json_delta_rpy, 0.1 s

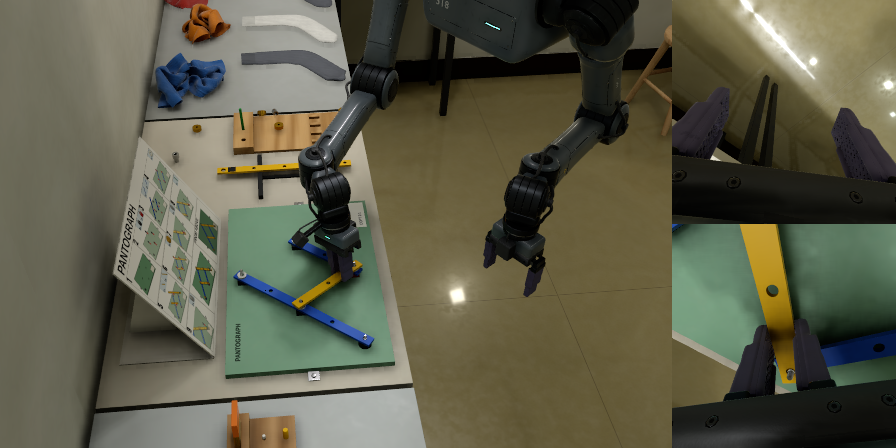R 445 21 49, 0 18 -98, 7 -98 -18, 21. L 242 308 128, 0 0 -100, 0 100 0, 94. Base. Camera 1185 871 1220, -48 -56 -67, -76 65 0

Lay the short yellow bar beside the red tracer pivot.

{"right": {"position": {"x": 0.0, "y": 0.0, "z": 1.0}, "rotation": {"roll": 0.1, "pitch": -0.2, "yaw": -0.3}, "grip": 0.00}}
